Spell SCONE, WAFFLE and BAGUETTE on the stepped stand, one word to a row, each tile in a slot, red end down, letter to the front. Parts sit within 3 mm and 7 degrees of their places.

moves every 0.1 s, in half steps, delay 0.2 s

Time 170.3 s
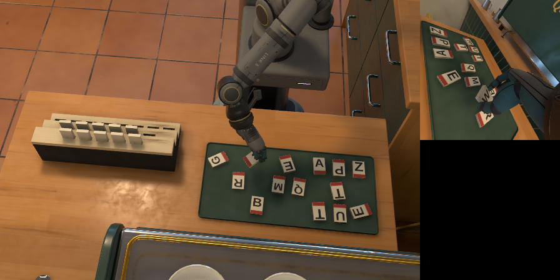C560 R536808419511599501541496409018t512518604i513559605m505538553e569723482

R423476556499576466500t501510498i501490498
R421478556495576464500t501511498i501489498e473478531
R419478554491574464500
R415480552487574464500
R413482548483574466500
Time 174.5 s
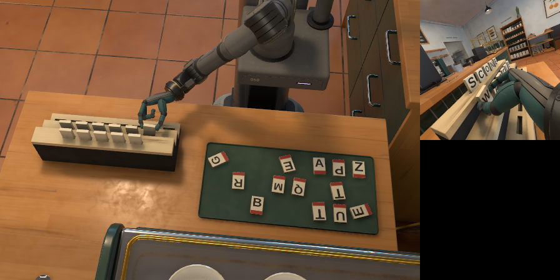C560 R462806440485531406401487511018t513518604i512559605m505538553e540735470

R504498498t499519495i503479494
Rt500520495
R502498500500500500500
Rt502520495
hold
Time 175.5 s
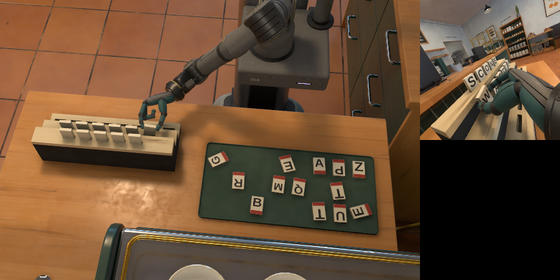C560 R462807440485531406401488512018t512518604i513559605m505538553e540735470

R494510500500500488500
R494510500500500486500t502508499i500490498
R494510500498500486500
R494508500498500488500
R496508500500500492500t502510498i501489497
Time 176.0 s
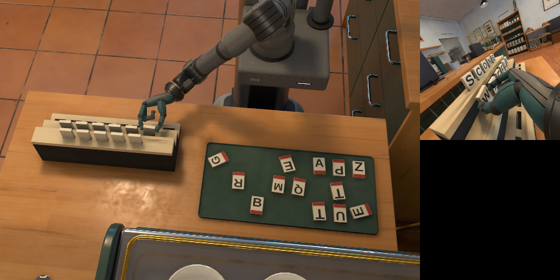C560 R461808439487532406401495513018t512518604i513560606m505538553e539734471

R498506500500500494500t502509498i501490498
Ri501491498
Ri501490498
hold
Rt501510498
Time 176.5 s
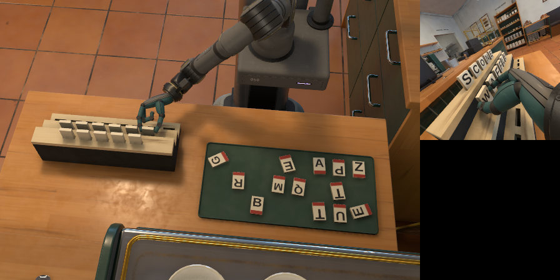C560 R461809440488532406401501513018t513518604i513560605m505538553e537734472

hold
Rt501508498i501491498
Rt501503500i501497500
Rt500499500i500501500
Rt500499500i500501500
Rt501498500i500502500
Rt501498500i500502500
Rt500497500i500503500
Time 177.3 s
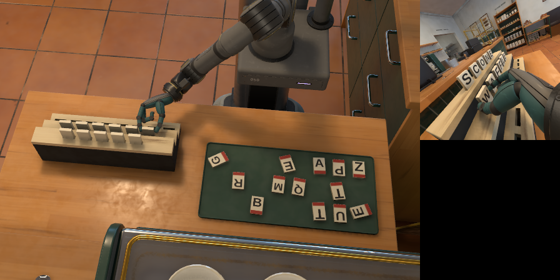C560 R461809440489532406401502513021t512516604i513562606m505538553e537734472

Rt500498500m500499502
Rm500499505
hold
hold
hold
hold
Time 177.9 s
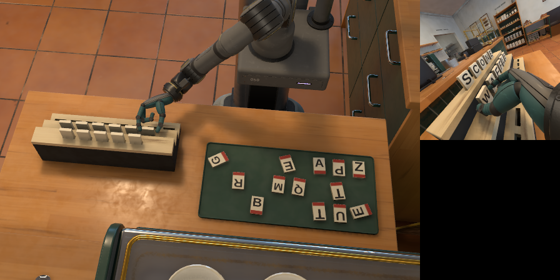C560 R461809440489532406401502513024t513514604i513565606m505537557e537734472

R500498506
R504496514502500500500
R515490526508498500500
R529486531518496498500m500500501
R551482523532494497500m500500503e555442541
R574482504546490495500m500500504e580426562
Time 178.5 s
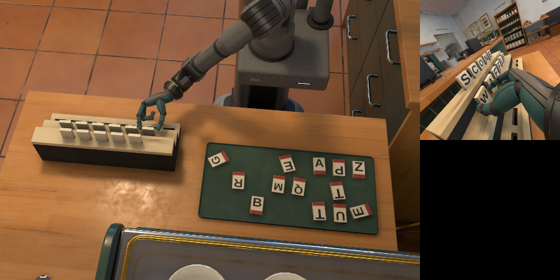C560 R462809442489533406401502512024t513514604i513565606m505537557e538733473

R592486484556490495500
R601490473560488496500m500500502
R603496467558488497500
R603500465554488497500
R607504461554488497500
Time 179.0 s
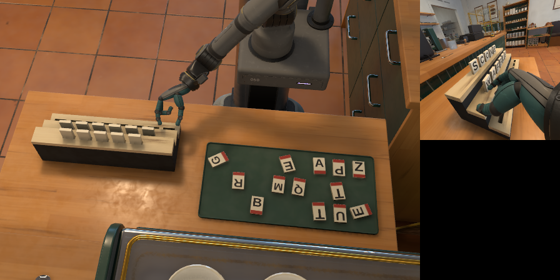C560 R477806443495562422400501507024t513514604i513565606m505537562e554718487

R615504457556488499500
R623502453558488501500
R629502453560488500500e590526512
R631504453560488502500e566526504
R629508455560488504500
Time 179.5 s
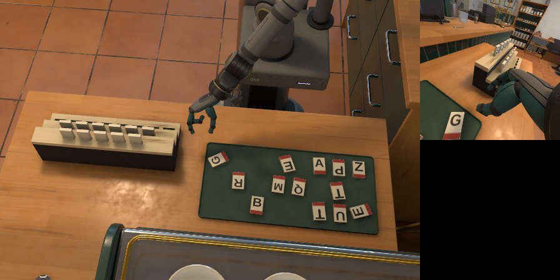C560 R501808436501589454400501498024t513514604i513565606m505537562e574716496

R629512455560488504500
R627516457562488504500
R627518459562488506500
R625522461562488508500
R621528463560488508500
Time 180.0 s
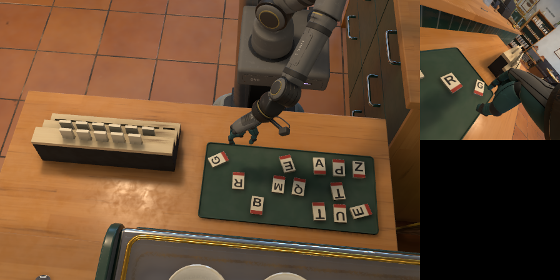C560 R527809428501600493400500490024t513514604i513565606m505537562e586723494

R617534465560488508500
R599540473552490507500
R578546482542492507500
R546542491526496503500
R524534495512498502500
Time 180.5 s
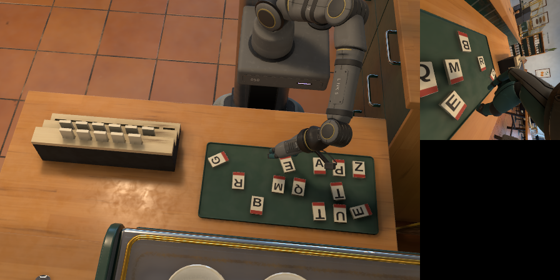C560 R556816420491590542402499480024t513514604i513565606m505537562e593740480

R508520498
hold
R498502500
hold
hold
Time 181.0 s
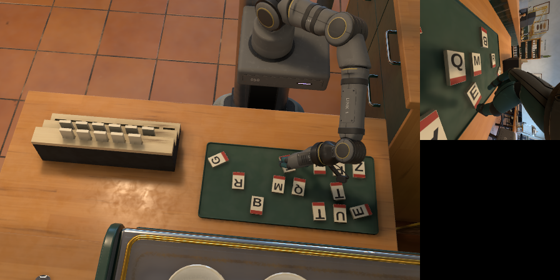C560 R563822420488585552402500478024t513514604i513565606m505537562e594749475

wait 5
R496498500
hold
hold
hold
R498506498t500498500i500502500
R498512496
R496522494502498500500
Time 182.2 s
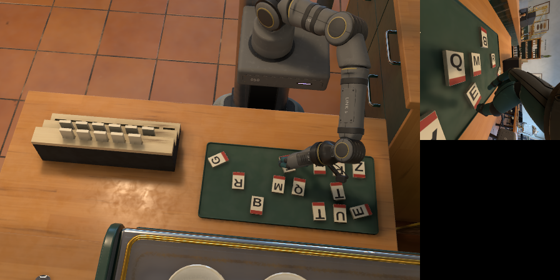C560 R562822420488585551402500478024t513514604i513565606m505537562e593748475

R496526494
R496528494
R498526496
R498520498
R498516500
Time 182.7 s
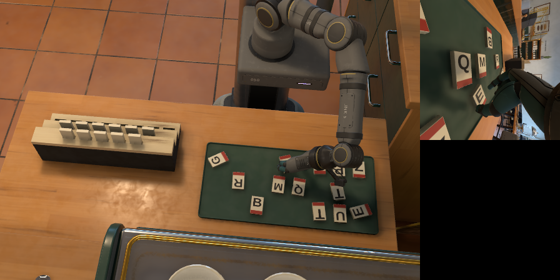C560 R562827419488584552403500478027t513512604i513567606m505537562e593752473

hold
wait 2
Rt500503500i500497500
Rt500505500i500495500
Rt500505500i500495500
Rt500505500i500494500
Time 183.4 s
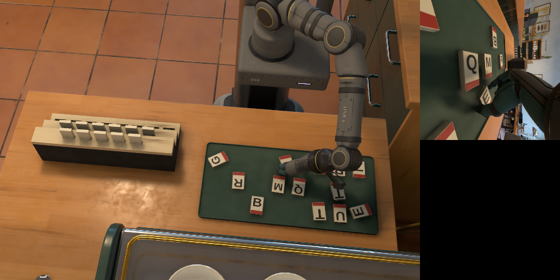C560 R562830418488584552403500478026t512512604i512566606m505537562e593754472

Rt500504500i500494500
Rt500504500
Rt501512498i502486497m500500499
Rt503524493i504476491m500500497
Rt502517495i503482494
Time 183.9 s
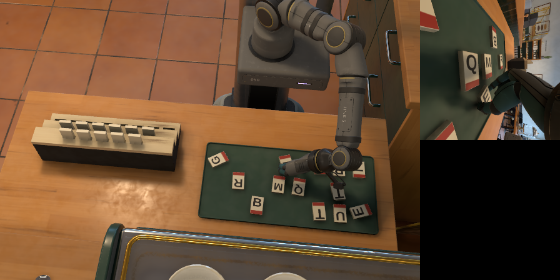C560 R562830418488584552403500478019t512517605i512561606m505537562e593754472

Rt501509498i501490498m500500497
Ri501491498m500500497
R498492500t501511498
R498482500t501510498i501491498m500500497
R494460500498504498500
R486438502494510498500
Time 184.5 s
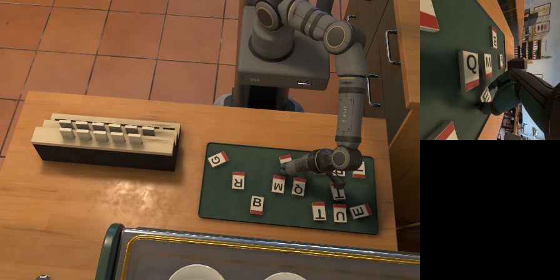C560 R562830418488584552403500478018t512517604i513559605m505537557e593753472

R466418509486522498500m500500498
R446406515474530499500
R421406524462538501500
R401414529454540503500t501511498i501490498m500501499e483420550
R383428535448540505500e483428554
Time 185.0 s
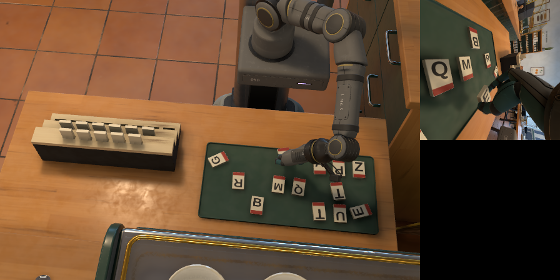C560 R557817419494588546401500488018t513517604i513559605m505537554e591744476

R373438537446536509500t501513497i501488497
R367448539446534513500t501516497i502485496
R363456542448530515500t502518496i503483495
R359462542448528517500t502519495i503481494
R355468542450524519500t502521494i503479493
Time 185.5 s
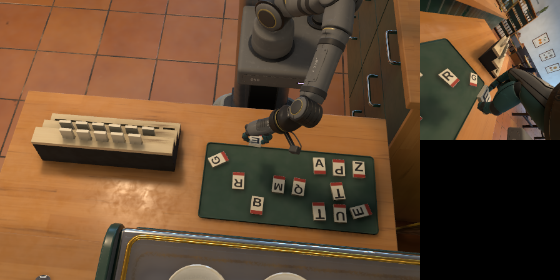C560 R533801425498599510402497518018t513518604i512559605m505538553e587728487

R353472542453522523500
R351476540455518525500
R351480540457516525500
R349482540459512525500t502520495i503480494
R349486540461510525500
